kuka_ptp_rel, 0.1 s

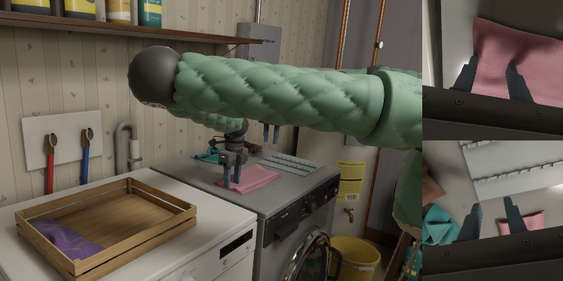R joints 96 50 -101 112 -89 82 -28, 721 -215 108, 0 0 -100, -100 -1 0, 35. L joints 100 39 -115 116 88 -69 77, 670 110 20, 0 0 -100, 1 -100 0, 44. Torso joints 654. Base. Camera 35 944 449, 64 -72 -26, -74 -67 4

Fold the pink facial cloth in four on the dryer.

L: PTP_REL {A1 -0.04, A2 -0.05, A3 0.00, A4 -0.04, A5 0.01, A6 0.00, A7 0.01}
L: GRIP(39.9)
